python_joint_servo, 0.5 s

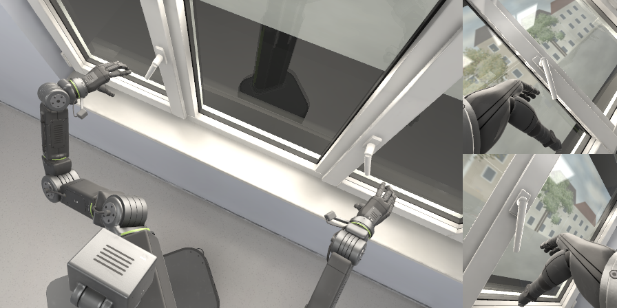R joints 79 12 -58 64 -139 38 -143, 746 33 1323, 50 43 -76, 76 21 62, 81, tips 13 -10 103, 18 89 104, 3 90 105, -11 90 102, -24 88 86. L joints 127 146 -67 110 101 -71 -22, 146 634 1338, 57 21 -80, -75 -28 -60, 81, tips 13 10 103, 18 -89 104, 3 -90 105, -11 -90 102, -24 -88 86. Torso joints 883. Camera 262 -52 2221, 15 35 -92, 94 -33 3
right.servo_j([1.382, 0.204, -1.004, 1.111, -2.435, 0.661, -2.495])
right.gripper.move(0.081)
right.move_thumb(0.013, -0.010, 0.103)
right.move_index(0.018, 0.089, 0.104)
right.move_middle(0.003, 0.090, 0.105)
right.move_ring(-0.011, 0.090, 0.102)
right.move_little(-0.024, 0.088, 0.086)
left.servo_j([2.208, 2.548, -1.163, 1.913, 1.766, -1.242, -0.390])
left.gripper.move(0.081)
left.move_thumb(0.013, 0.010, 0.103)
left.move_index(0.018, -0.089, 0.104)
left.move_middle(0.003, -0.090, 0.105)
left.move_ring(-0.011, -0.090, 0.102)
left.move_little(-0.024, -0.088, 0.086)
torso.move(0.883)

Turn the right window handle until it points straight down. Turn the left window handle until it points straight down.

right.servo_j([1.414, 0.067, -1.100, 0.877, -2.435, 0.521, -2.477])
left.servo_j([2.254, 2.516, -1.308, 1.895, 1.697, -1.148, -0.420])
